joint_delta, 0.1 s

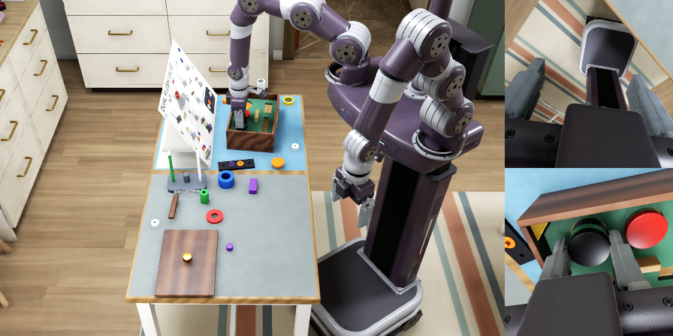R joints 53 59 13 102 -1 7 -12, 275 -473 913, -1 1 -100, -64 -77 0, 45. L joints 1 28 -7 139 0 21 -1, 352 193 1117, -1 0 -100, 0 -100 0, 94. Torso joints 884. Base. Camera 1059 844 2190, -38 -60 -70, -84 54 0

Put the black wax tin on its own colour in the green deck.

R499514493482494528506494 B500500500
